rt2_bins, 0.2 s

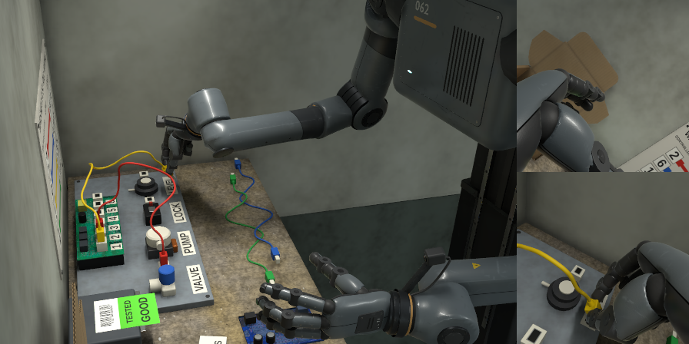R 453 -461 96, 25 -7 -97, -12 -99 4, 1, tips 19 34 123, 25 60 124, 6 44 66, -13 40 59. L 446 138 219, 47 -88 8, -88 -47 -4, 96, tips 17 13 122, 29 -106 123, 6 -107 125, -18 -107 121. Base. Camera 788 773 788, -36 -80 -49, -92 40 2

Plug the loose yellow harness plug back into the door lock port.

0 137 136 132 132 101 121 255 128 128 128 128 128 128 128 128 128 128 128 128 128 128 128 128 128 128 0 128 128 128 128 128 128 128 128 128 128 128 128 128 128 128
